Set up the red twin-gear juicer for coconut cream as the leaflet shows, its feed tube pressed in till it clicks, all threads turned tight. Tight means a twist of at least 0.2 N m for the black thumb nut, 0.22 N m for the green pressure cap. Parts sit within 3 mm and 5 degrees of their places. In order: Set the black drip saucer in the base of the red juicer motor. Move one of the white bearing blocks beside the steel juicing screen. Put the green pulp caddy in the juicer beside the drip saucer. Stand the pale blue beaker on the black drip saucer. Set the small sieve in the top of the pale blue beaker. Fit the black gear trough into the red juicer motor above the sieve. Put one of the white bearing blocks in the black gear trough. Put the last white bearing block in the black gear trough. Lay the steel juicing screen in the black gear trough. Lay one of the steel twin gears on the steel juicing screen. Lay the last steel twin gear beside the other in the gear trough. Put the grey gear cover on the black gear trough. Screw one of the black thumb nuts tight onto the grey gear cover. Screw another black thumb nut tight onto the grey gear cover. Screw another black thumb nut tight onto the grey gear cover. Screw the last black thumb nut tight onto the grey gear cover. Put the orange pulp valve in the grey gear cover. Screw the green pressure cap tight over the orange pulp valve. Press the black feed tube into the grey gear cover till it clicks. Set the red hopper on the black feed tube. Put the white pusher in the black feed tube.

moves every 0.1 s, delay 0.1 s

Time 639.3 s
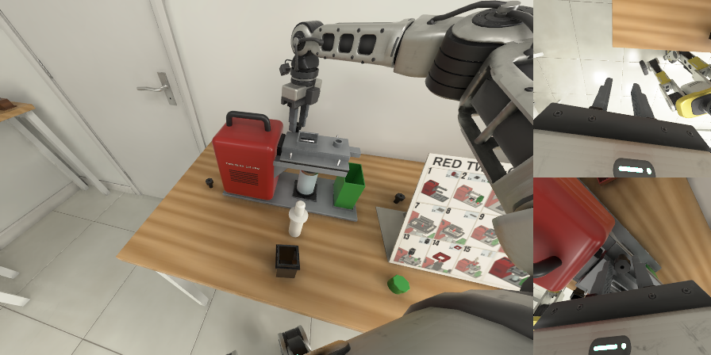C545 R524570374500600500556500583036e569512318 L405541289500600500592500460034e377505225 E484545

R500501500500446500500
R500500500500446500500
R500499500500446500500
R500500500500446500500
R500501500500445500500
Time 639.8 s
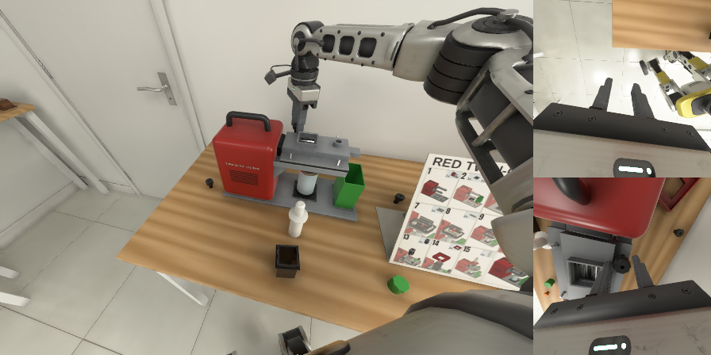C545 R524570374500600500451500587036e570515318 L405541289500600500592500460034e377505225 E484545

R500501500500445500500e500500500
R500500500500446500500
R499499500500446500500
R500500500500446500500
R500500500500446500500
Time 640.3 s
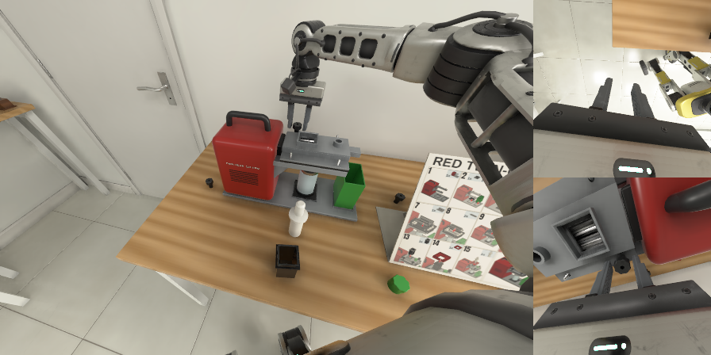C545 R524570374500600501401500514036e570515318 L405541289500600500592500460034e377505225 E484545

R500500500500449500500
R500500500500468499500
R500500500500488499500
R500500500500498500500
hold
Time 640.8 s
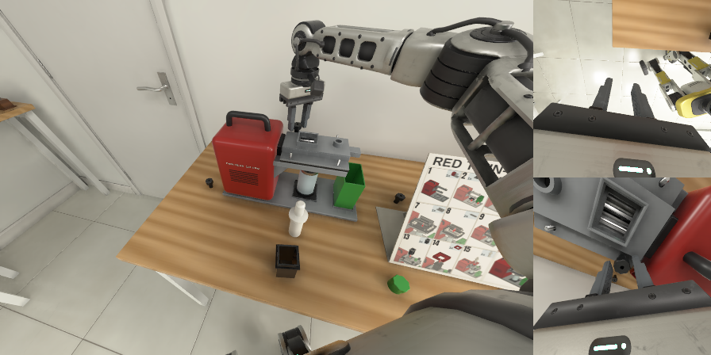C545 R524570374500600500410500456036e570516318 L405541289500600500592500460034e377505225 E484545

R500500500500501500465
hold
R500500500500500500500
hold
R500500500500503500500
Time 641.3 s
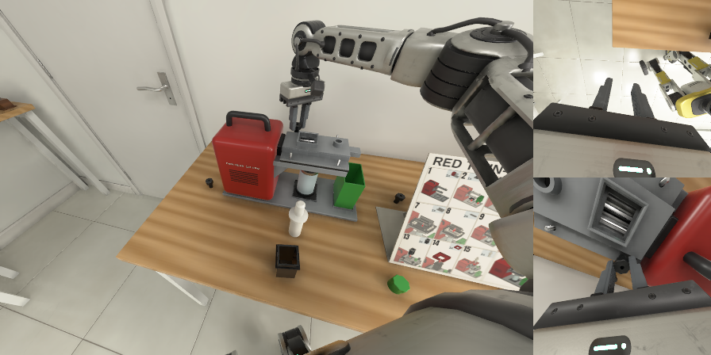C545 R524570374500600500410500457025e570516318 L405541289500600500592500460034e377505225 E484545

R500500500500522500500
R500500500500541500500e499496500
R500500500500550500500
R500500500500552500500
R500500500500553500500
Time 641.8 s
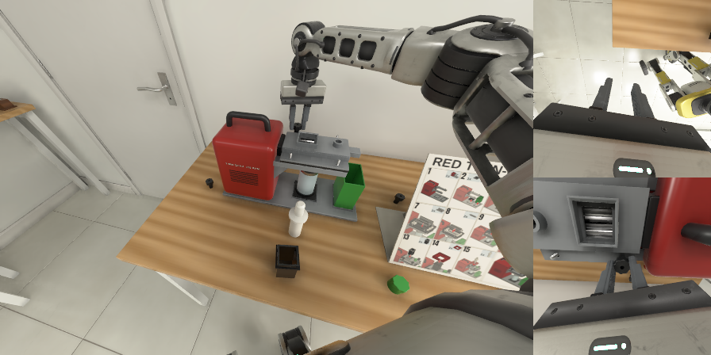C545 R524570374500600500401500515025e570516318 L405541289500600500592500460034e377505225 E484545

R500500500500553500500
R500500500500552500500e499495499
R500500500500552500500
R500500500500552500500
R500500500500552500500
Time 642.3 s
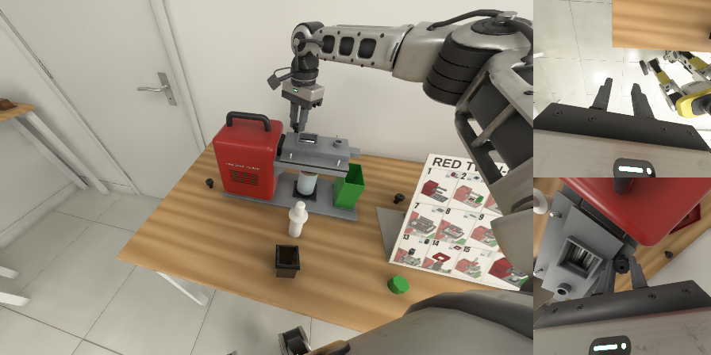C545 R524570374500600500466500594025e570514318 L405541289500600500592500460034e377505225 E484545

R500500500500553500500
R501500500500553500500
R501500500500552500500e499495499
R500500500500552500500
R500500500500553500500
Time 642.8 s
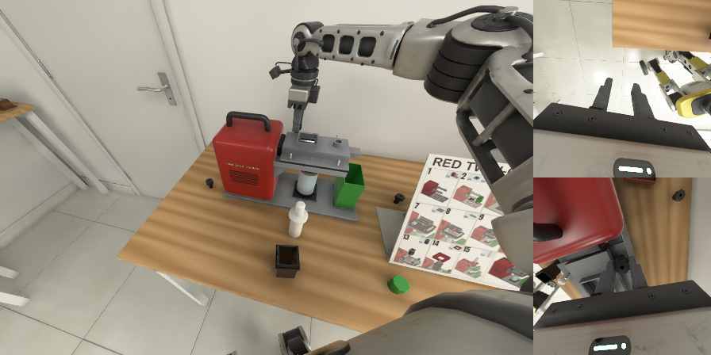C545 R524570374500600500550500586025e569512318 L405541289500600500592500460034e377505225 E484545

R500500500500553500500
R500500500500552500500
R500500499500552500500
R500500499500552500500e498493499
R500500499500553500500
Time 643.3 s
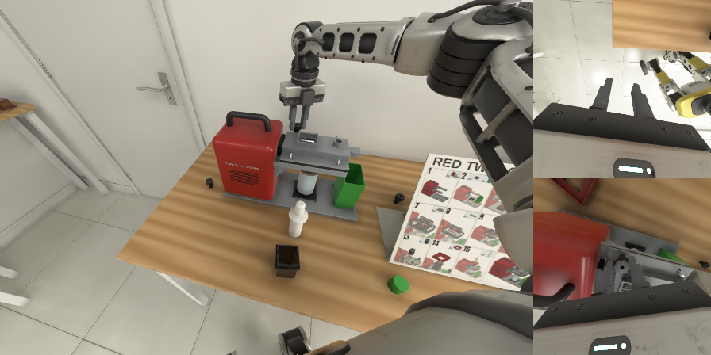C545 R524570374500600500600500497025e568510317 L405541289500600500592500460034e377505225 E484545

R500500499500553500500
R500500499500553500500
R500500499500553500500
R500500500500553500500
R500500500500554500500
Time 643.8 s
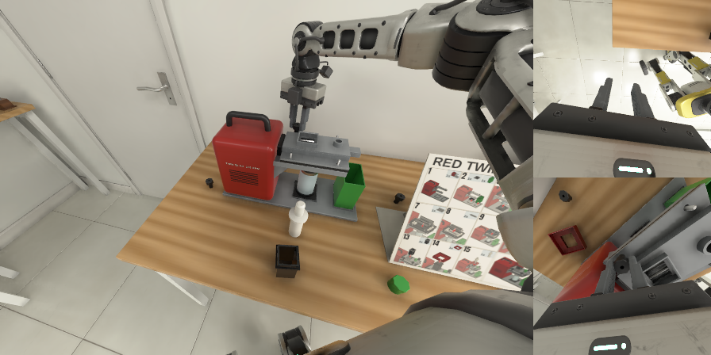C545 R524570374500600500563500422025e568508317 L405541289500600500592500460034e377505225 E484545

R500500500500555500500
R500500500500555500500e497492498
R500500500500552500500
R500500500500533500500
R500500500500513500500
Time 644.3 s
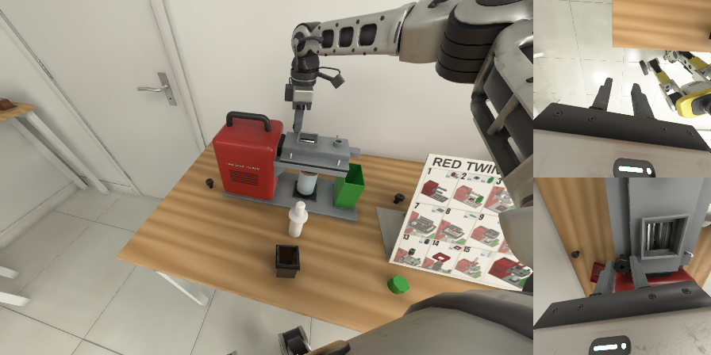C545 R524570374500600500474500404027e566506316 L405541289500600500592500460034e377505225 E484545

hold
hold
R500500500500501500512
hold
hold
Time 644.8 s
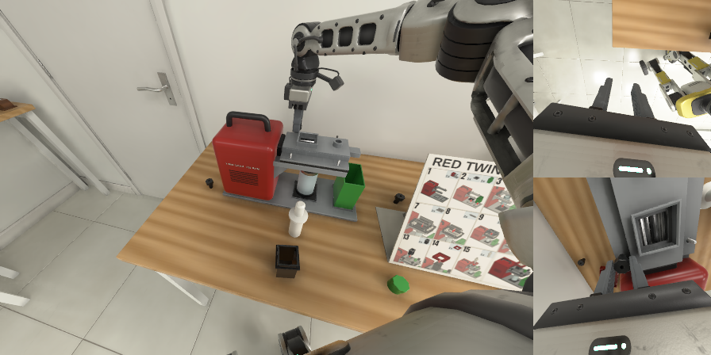C545 R524570374500600500471500404038e566506316 L405541289500600500592500460034e377505225 E484545

hold
R500498500
R502489500
R506480500
R520473500
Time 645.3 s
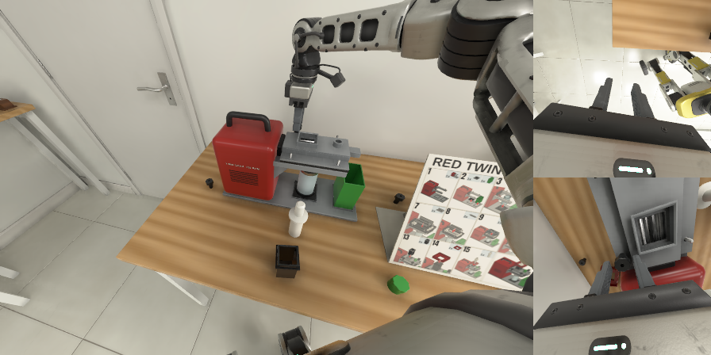C545 R525566374500600500471500404038e567504315 L405541289500600500592500460034e377505225 E484545

R535469499
R548468499
R556469500500500500510
R560473500
R562478499
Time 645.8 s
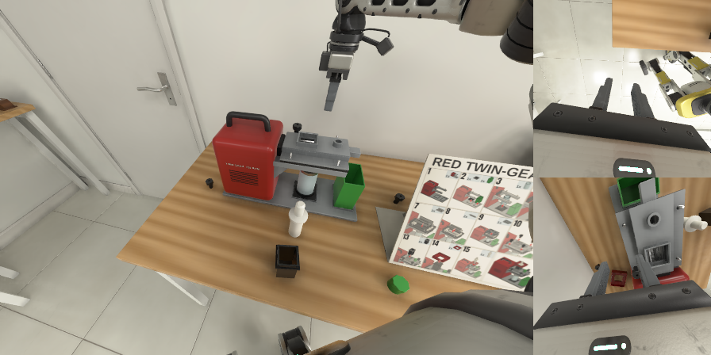C545 R554548374500600500471500404048e582499309 L405541289500600500592500460034e377505225 E484545

R564486499
R562492500
R553498500
R539501500
R521501500
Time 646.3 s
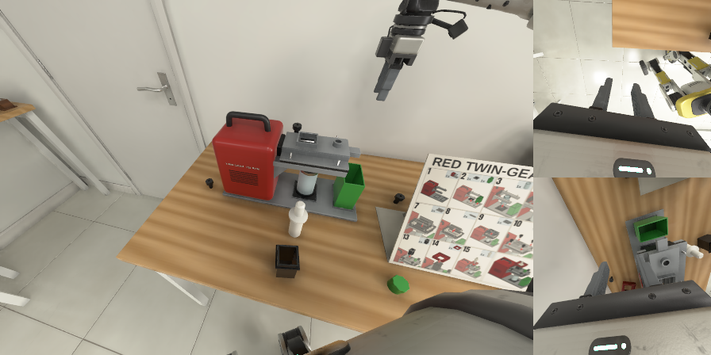C545 R580545374499600500471500404048e593501303 L405541289500600500592500460034e377505225 E484545

hold
R500500500
hold
hold
B500500507
B500500521
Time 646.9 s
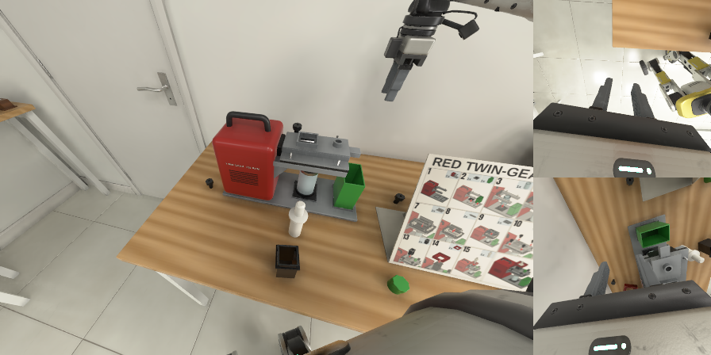C545 R582546374500600500471500404048e594502303 L405541289500600500592500460034e377505225 E484545

R499500500500499500500 B500500536
R498500500 L499500499 B500500549
R498500501 L499500499 B500500559
B500500567
B500500572
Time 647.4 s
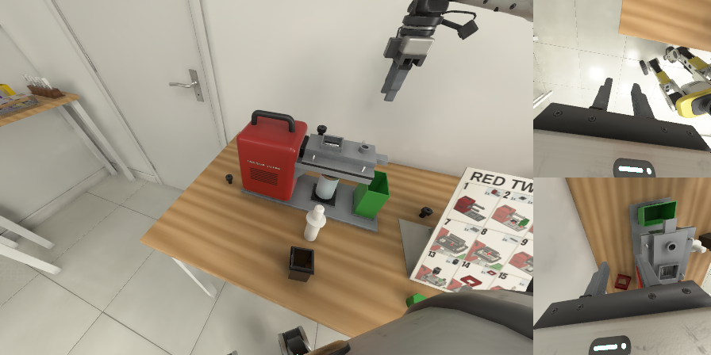C545 R581546374500600500472500404048e593502304 L405541289500600500592500460034e377505225 E484545

B500500573
L500500499 B500500571
R500500500 B500500567
L500500500 B500500559
B500500549
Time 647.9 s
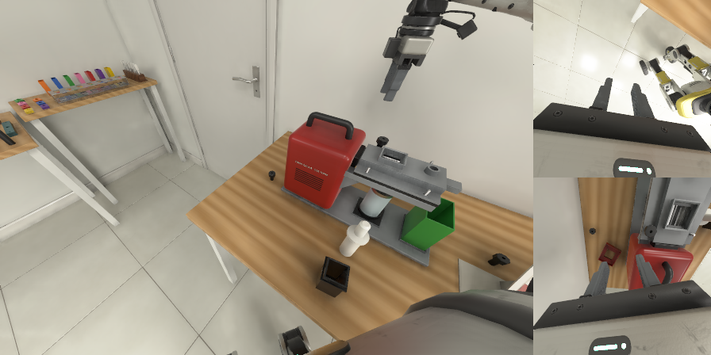C545 R581546374500600500472500404048e591502305 L405541289500600500592500460034e377505222 E484545

R501500500 B500500536
R502500499 L501500501 B500500522
hold
R502501499
hold
